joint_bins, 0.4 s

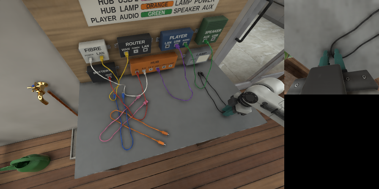R joints 100 63 -108 105 62 -79 -48, 654 -337 19, 3 6 -100, 87 -50 0, 19. Torso joints 494. Base. Head -14 57. Camera 510 178 602, 53 -13 -84, -24 -97 0

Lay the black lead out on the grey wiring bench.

128 128 128 127 128 128 128 0 128 128 128 128 128 128
